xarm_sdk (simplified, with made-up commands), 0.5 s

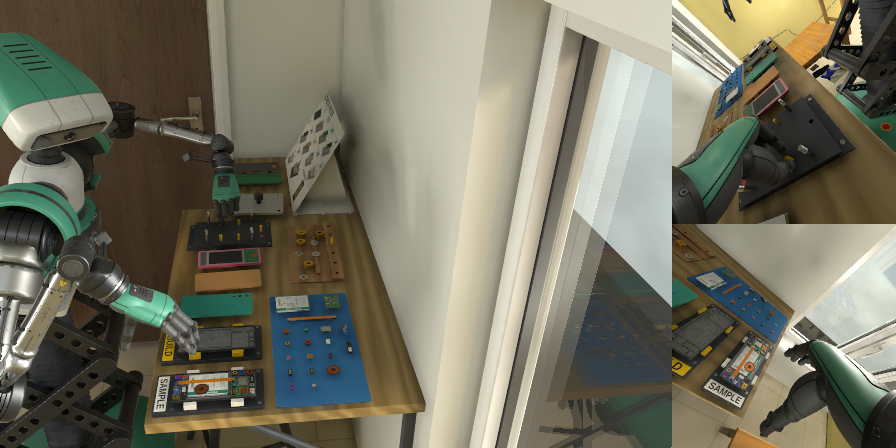R 322 -435 1029, 0 0 -100, 100 0 0, 96, tips 15 -12 123, 21 106 124, 4 106 125, -13 107 122, -28 104 102. L 410 286 880, 1 0 -100, -1 100 0, 0, tips 16 -37 124, 16 -55 126, 6 -45 63, -11 -43 56, -22 -42 51. Base. Camera 495 -1339 1761, 13 87 -48, 99 -14 3
right.set_servo_cartesian([321.7, -435.0, 1028.7, 179.8, 0.0, 90.0])
right.set_gripper_position(850)
right.move_thumb(14.9, -12.0, 123.1)
right.move_index(21.1, 105.6, 124.2)
right.move_middle(3.9, 106.3, 125.3)
right.move_ring(-12.5, 106.7, 121.6)
right.move_little(-28.1, 104.4, 102.2)
left.set_servo_cartesian([409.9, 285.9, 879.9, -179.7, 0.5, -179.3])
left.set_gripper_position(0)
left.move_thumb(15.5, -37.1, 124.5)
left.move_index(16.2, -55.2, 125.7)
left.move_middle(6.5, -45.2, 63.2)
left.move_ring(-10.5, -42.9, 55.9)
left.move_little(-22.0, -41.9, 51.2)
base.move(0.0, 0.0, 0.0)

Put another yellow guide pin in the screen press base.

right.set_servo_cartesian([322.1, -434.9, 1028.5, 179.8, 0.0, 90.0])
left.set_servo_cartesian([413.9, 285.0, 915.1, -179.8, 0.4, -177.3])
left.set_gripper_position(52)
left.move_thumb(15.4, -30.6, 124.6)
left.move_index(15.4, -62.1, 126.0)
left.move_middle(6.5, -45.2, 64.2)
left.move_ring(-10.5, -42.9, 56.9)
left.move_little(-21.2, -41.0, 52.0)
base.move(0.0, -0.1, 0.0)
